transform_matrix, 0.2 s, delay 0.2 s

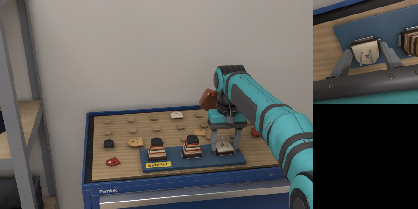R 511 197 48, 0 1 -100, -38 92 1, 61. Base. Camera -551 118 705, 86 24 -44, 27 -96 -1
matrix: -0.924 -0.383 -0.004 0.511 -0.383 0.924 0.009 0.197 0.000 0.010 -1.000 0.048; gripper: 0.061
base: 0.000 0.000 0.000

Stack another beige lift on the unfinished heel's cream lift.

matrix: -0.926 -0.377 -0.004 0.512 -0.377 0.926 0.008 0.197 0.001 0.009 -1.000 0.056
